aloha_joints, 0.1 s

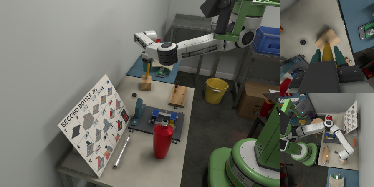R joints -33 76 93 87 -76 -87 -40, 817 -119 152, 0 0 -100, -27 -96 0, 46. Torso joints 496. Base. Camera 530 1092 797, 22 -79 -57, -96 -29 4
[-0.580, 1.323, 1.617, 1.526, -1.322, -1.516, -0.691, 0.49, 0.496, 0.000, 0.000, 0.000]

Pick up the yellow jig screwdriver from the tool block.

[-0.579, 1.323, 1.616, 1.526, -1.323, -1.517, -0.690, 0.06, 0.496, 0.000, 0.000, 0.000]
